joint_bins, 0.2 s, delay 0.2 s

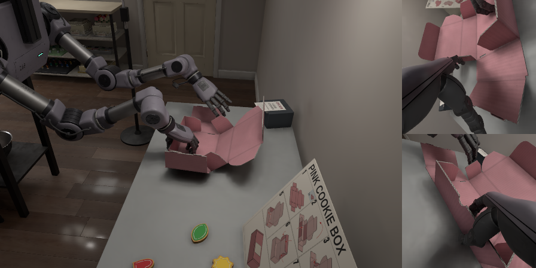R joints 35 -12 82 6 -86 -18, 629 -122 819, -8 6 -99, 90 43 -4, 53, tips 16 16 124, 23 80 125, 5 86 124, -14 80 122, -35 80 109. L joints 46 -13 64 6 -67 -63, 739 127 858, 42 26 -87, -53 85 0, 96, tips 15 37 107, 29 -132 104, 5 -133 105, -19 -133 102, -45 -125 81. Torso joints 438. Base. Camera 759 -1032 1506, -5 83 -56, 100 7 2

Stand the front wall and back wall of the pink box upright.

128 128 128 128 128 128 122 128 127 128 128 128 128 128 127 128 128 128 128 128 127 128 135 130 120 131 125 156 255 128 128 128 128 128 128 128 128 128 128 128 128 128 128 128 128 128 128 128
